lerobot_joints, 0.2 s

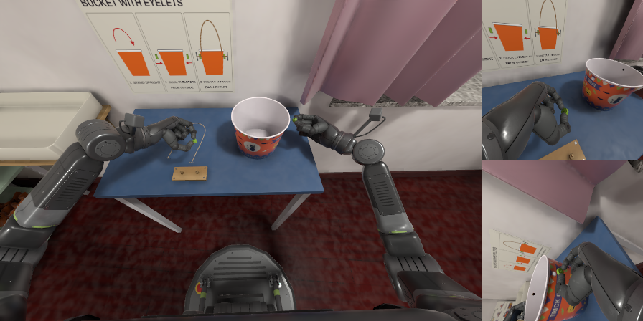R joints 20 33 -3 106 89 -45 59, 545 -180 113, 16 99 6, 94 -13 -32, 3, tips 17 34 106, 18 57 108, 6 45 63, -10 43 56, -22 42 51. L joints 37 49 -25 121 65 -57 50, 486 130 90, -3 -68 -74, -99 12 -6, 3, tips 18 -33 107, 19 -57 108, 6 -45 63, -10 -43 56, -22 -41 51. Torso joints 174. Base. Head -2 47. Camera 157 -2 490, 54 -2 -84, -3 -100 0
{"right_j1.pos": 19.9, "right_j2.pos": 33.3, "right_j3.pos": -2.7, "right_j4.pos": 105.6, "right_j5.pos": 88.7, "right_j6.pos": -44.6, "right_j7.pos": 58.6, "right_grip.pos": 3, "right_thumb_x.pos": 17.5, "right_thumb_y.pos": 33.7, "right_thumb_z.pos": 106.4, "right_index_x.pos": 18.3, "right_index_y.pos": 57.3, "right_index_z.pos": 108.4, "right_middle_x.pos": 6.5, "right_middle_y.pos": 45.1, "right_middle_z.pos": 63.0, "right_ring_x.pos": -9.7, "right_ring_y.pos": 43.3, "right_ring_z.pos": 55.7, "right_little_x.pos": -21.9, "right_little_y.pos": 41.9, "right_little_z.pos": 51.0, "left_j1.pos": 36.8, "left_j2.pos": 49.4, "left_j3.pos": -25.3, "left_j4.pos": 121.4, "left_j5.pos": 64.8, "left_j6.pos": -57.0, "left_j7.pos": 50.2, "left_grip.pos": 3, "left_thumb_x.pos": 18.0, "left_thumb_y.pos": -33.3, "left_thumb_z.pos": 106.7, "left_index_x.pos": 19.2, "left_index_y.pos": -57.3, "left_index_z.pos": 107.9, "left_middle_x.pos": 6.5, "left_middle_y.pos": -44.7, "left_middle_z.pos": 63.3, "left_ring_x.pos": -9.7, "left_ring_y.pos": -42.8, "left_ring_z.pos": 56.1, "left_little_x.pos": -22.1, "left_little_y.pos": -41.3, "left_little_z.pos": 50.8, "t1.pos": 173.9, "forward.pos": 0.0, "left.pos": 0.0, "turn_left.pos": 0.0, "pan.pos": -1.6, "tilt.pos": 47.1}

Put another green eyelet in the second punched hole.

{"right_j1.pos": 19.9, "right_j2.pos": 33.3, "right_j3.pos": -2.7, "right_j4.pos": 105.6, "right_j5.pos": 88.8, "right_j6.pos": -44.6, "right_j7.pos": 58.6, "right_grip.pos": 0, "right_thumb_x.pos": 18.5, "right_thumb_y.pos": 42.4, "right_thumb_z.pos": 101.3, "right_index_x.pos": 19.9, "right_index_y.pos": 47.6, "right_index_z.pos": 102.9, "right_middle_x.pos": 6.5, "right_middle_y.pos": 44.4, "right_middle_z.pos": 62.9, "right_ring_x.pos": -9.8, "right_ring_y.pos": 43.5, "right_ring_z.pos": 55.6, "right_little_x.pos": -21.6, "right_little_y.pos": 41.9, "right_little_z.pos": 51.0, "left_j1.pos": 35.3, "left_j2.pos": 46.0, "left_j3.pos": -23.9, "left_j4.pos": 118.8, "left_j5.pos": 65.5, "left_j6.pos": -54.5, "left_j7.pos": 55.3, "left_grip.pos": 0, "left_thumb_x.pos": 18.8, "left_thumb_y.pos": -41.4, "left_thumb_z.pos": 102.4, "left_index_x.pos": 20.4, "left_index_y.pos": -48.6, "left_index_z.pos": 102.8, "left_middle_x.pos": 6.5, "left_middle_y.pos": -44.8, "left_middle_z.pos": 63.2, "left_ring_x.pos": -9.8, "left_ring_y.pos": -43.0, "left_ring_z.pos": 55.9, "left_little_x.pos": -21.9, "left_little_y.pos": -41.3, "left_little_z.pos": 50.8, "t1.pos": 173.9, "forward.pos": 0.0, "left.pos": -0.2, "turn_left.pos": 0.0, "pan.pos": -1.6, "tilt.pos": 47.0}
